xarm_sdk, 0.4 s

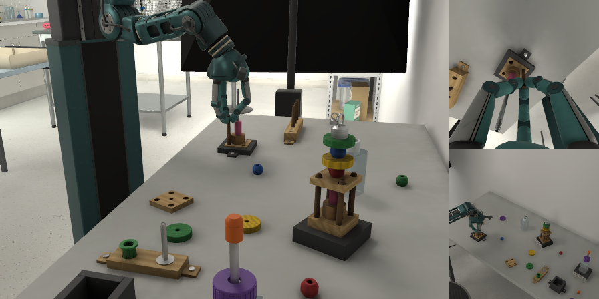R 388 103 88, -1 0 -100, -78 -63 0, 4, tips 0 -10 152, 9 5 152, -9 5 152. Base. Camera 1193 -589 372, -72 61 -33, 65 76 -1
arm.set_servo_cartesian([388.0, 103.2, 87.9, 179.8, 0.5, -50.9])
arm.set_gripper_position(22)
arm.move_thumb(0.0, -10.2, 151.7)
arm.move_index(8.8, 5.1, 152.4)
arm.move_middle(-8.9, 5.1, 152.3)
base.move(0.0, 0.0, 0.0)

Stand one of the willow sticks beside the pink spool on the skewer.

arm.set_servo_cartesian([388.1, 103.9, 84.7, 179.8, 0.5, -50.9])
arm.set_gripper_position(0)
arm.move_thumb(0.0, -9.2, 151.7)
arm.move_index(7.8, 5.1, 152.4)
arm.move_middle(-7.9, 5.1, 152.3)
base.move(-0.1, 0.0, 0.0)
